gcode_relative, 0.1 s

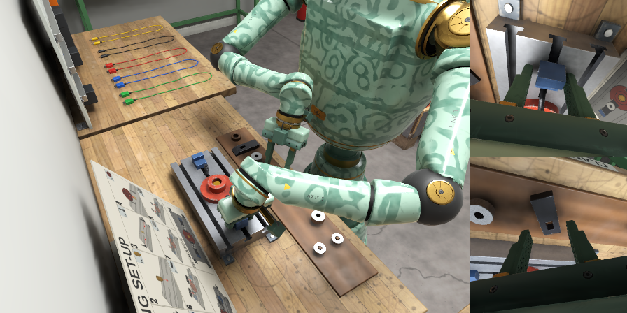R 311 46 61, 31 15 -94, -45 89 0, 47. L 487 148 57, 0 -31 -95, 100 -1 0, 43. Base. Camera 694 545 688, -33 -65 -69, -88 48 -3

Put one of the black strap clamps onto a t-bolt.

T2 G91 G1 X0.4 Y0.2 Z1.2
